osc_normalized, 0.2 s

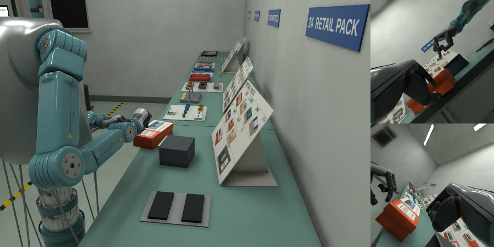R 351 -112 118, 60 41 -69, 57 40 72, 0, tips 21 44 81, 18 48 124, 6 43 74. L 341 25 37, 46 -64 -62, -36 50 -79, 15, tips 14 -22 124, 16 -59 124, 7 -44 74. Base. Camera -151 -1035 537, 56 74 -37, 80 -60 -1

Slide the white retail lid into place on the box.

[-0.030, -0.058, 0.046, 0.000, 0.000, 0.000, 1.00, 0.000, 0.000, 0.000, 0.000, 0.000, 0.000, 0.000, 0.000, 0.000, 0.014, -0.028, -0.001, -0.001, 0.000, 0.014, 0.69, 0.000, 0.000, 0.000, 0.000, 0.000, 0.000, 0.000, 0.000, 0.000, 0.000, 0.000, 0.000]
